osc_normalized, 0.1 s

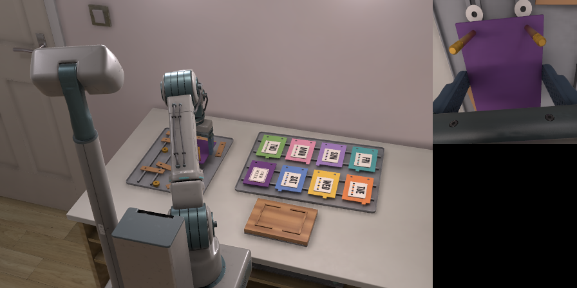R 618 193 58, -1 0 -100, 5 100 0, 89. Base. Camera -898 -452 1285, 75 28 -59, 31 -95 -6

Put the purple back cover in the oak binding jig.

[-0.091, -0.157, 0.013, 0.001, -0.003, -0.154, -0.55, 0.000, 0.000, 0.000]
